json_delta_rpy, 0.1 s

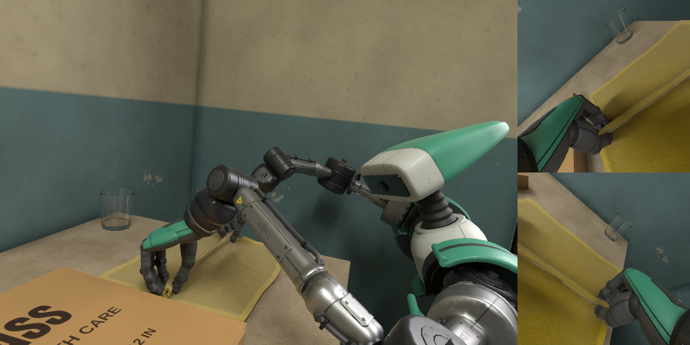R 631 48 857, 1 0 -100, 100 0 1, 5, tips 15 32 125, 21 52 126, 4 53 125, -13 47 121, -28 49 109. L 631 314 857, 2 1 -100, -100 2 -2, 7, tips 15 -33 125, 21 -55 125, 4 -55 126, -13 -48 122, -28 -49 110. Camera 343 810 1165, 28 -94 -17, -95 -30 10

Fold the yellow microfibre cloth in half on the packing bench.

{"right": {"grip": 0.00, "thumb": {"thumb_x": 0.0, "thumb_y": -2.4, "thumb_z": 0.4}, "index": {"index_x": 0.2, "index_y": -1.7, "index_z": -0.3}, "middle": {"middle_x": 0.0, "middle_y": -1.2, "middle_z": -0.1}}, "left": {"grip": 0.00, "thumb": {"thumb_x": 0.1, "thumb_y": -2.1, "thumb_z": 0.1}, "index": {"index_x": 0.0, "index_y": 1.8, "index_z": 0.1}, "middle": {"middle_x": 0.0, "middle_y": 1.4, "middle_z": 0.2}}}
